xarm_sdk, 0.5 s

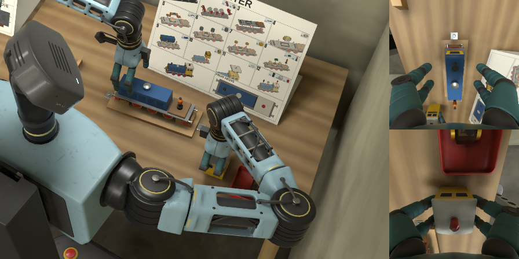R 381 -238 40, 0 0 -100, -99 -16 0, 49, tips 19 -33 121, 19 33 121, -19 32 120, -19 -33 121. L 430 55 132, 1 -1 -100, 99 16 1, 80, tips 19 48 131, 19 -48 131, -19 -48 131, -19 48 131. Base. Camera -388 -540 1459, 48 24 -84, 52 -85 6
right.set_servo_cartesian([381.5, -238.3, 39.7, -179.8, -0.2, -80.7])
right.set_gripper_position(372)
right.move_thumb(18.6, -32.6, 120.9)
right.move_index(18.6, 32.5, 121.4)
right.move_middle(-18.6, 32.4, 120.4)
right.move_ring(-18.6, -32.6, 121.0)
left.set_servo_cartesian([430.1, 55.3, 131.8, 179.5, 0.4, 99.4])
left.set_gripper_position(606)
left.move_thumb(18.6, 47.8, 131.0)
left.move_index(18.6, -48.0, 131.2)
left.move_middle(-18.6, -48.1, 131.0)
left.move_ring(-18.6, 47.6, 131.3)
base.move(0.0, 0.0, 0.0)

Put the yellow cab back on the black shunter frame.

right.set_servo_cartesian([387.6, -223.9, 94.3, -179.8, -0.2, -80.7])
right.set_gripper_position(257)
right.move_thumb(18.8, -9.8, 113.2)
right.move_index(18.6, -3.2, 103.6)
right.move_middle(-18.6, -3.6, 101.2)
right.move_ring(-18.6, 3.3, 102.3)
left.set_servo_cartesian([395.9, 164.0, 168.4, 179.9, 0.0, 98.8])
left.set_gripper_position(607)
left.move_thumb(18.6, 48.0, 131.0)
left.move_index(18.6, -47.9, 131.5)
left.move_ring(-18.6, 47.7, 131.6)
base.move(0.2, 0.0, 0.0)
